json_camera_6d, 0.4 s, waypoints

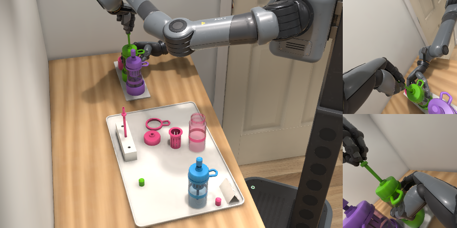R -161 -209 1965, -57 70 -44, -81 -37 46, 50, tips 17 11 123, 26 77 125, 6 79 125, -14 43 56. L -160 -318 1865, 2 71 70, -27 68 -68, 0, tips 17 -40 123, 24 -54 125, 6 -55 125, -13 -42 60. Camera 1183, 0 -77 -64
{"right": {"position": [-0.161, -0.209, 1.965], "rotation": [-0.155, -0.613, -0.774, -0.806, -0.375, 0.458], "gripper": 0.050, "thumb": [0.017, 0.011, 0.123], "index": [0.026, 0.077, 0.125], "middle": [0.006, 0.079, 0.125], "ring": [-0.014, 0.043, 0.056]}, "left": {"position": [-0.160, -0.318, 1.865], "rotation": [0.962, 0.174, -0.208, -0.270, 0.679, -0.683], "gripper": 0.000, "thumb": [0.017, -0.040, 0.123], "index": [0.024, -0.054, 0.125], "middle": [0.006, -0.055, 0.125], "ring": [-0.013, -0.042, 0.060]}}

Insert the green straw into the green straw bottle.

{"right": {"position": [-0.161, -0.209, 1.965], "rotation": [-0.156, -0.614, -0.774, -0.806, -0.374, 0.459], "gripper": 0.035, "thumb": [0.019, 0.041, 0.118], "index": [0.026, 0.063, 0.123], "middle": [0.005, 0.063, 0.121], "ring": [-0.013, 0.043, 0.056]}, "left": {"position": [-0.159, -0.284, 1.894], "rotation": [0.962, 0.179, -0.204, -0.271, 0.677, -0.684], "gripper": 0.000, "thumb": [0.018, -0.045, 0.122], "index": [0.024, -0.052, 0.124], "middle": [0.006, -0.052, 0.124], "ring": [-0.013, -0.042, 0.060]}}
